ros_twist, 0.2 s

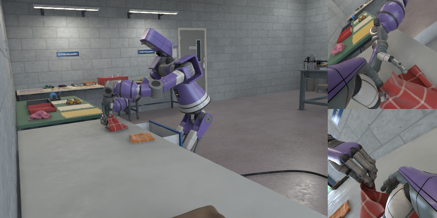R 578 1 861, -26 91 -31, 96 27 0, 67, tips 15 7 124, 21 87 125, 4 90 125, -12 88 122. L 604 43 903, 0 3 -100, 0 100 3, 0, tips 16 -46 121, 18 -59 126, 4 -53 124, -13 -51 122. Base. Camera 1126 1773 1257, -47 -86 -18, -87 48 -5

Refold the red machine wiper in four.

right_twist: {linear: {x: -0.003, y: -0.009, z: -0.001}, angular: {x: 0.00, y: 0.00, z: 0.00}}
right_gripper: {position: 0.057}
right_thumb: {thumb_x: 0.000, thumb_y: 0.015, thumb_z: -0.001}
right_index: {index_x: 0.000, index_y: -0.021, index_z: 0.000}
right_middle: {middle_x: 0.000, middle_y: -0.015, middle_z: 0.000}
right_ring: {ring_x: 0.000, ring_y: -0.016, ring_z: 0.000}
left_twist: {linear: {x: 0.000, y: 0.000, z: 0.000}, angular: {x: 0.00, y: 0.00, z: 0.00}}
left_gripper: {position: 0.000}
left_thumb: {thumb_x: 0.000, thumb_y: 0.000, thumb_z: 0.000}
left_index: {index_x: 0.000, index_y: 0.000, index_z: 0.000}
left_middle: {middle_x: 0.000, middle_y: 0.000, middle_z: 0.000}
left_ring: {ring_x: 0.000, ring_y: 0.000, ring_z: 0.000}
cmd_vel: {linear: {x: 0.000, y: 0.000}, angular: {z: 0.00}}
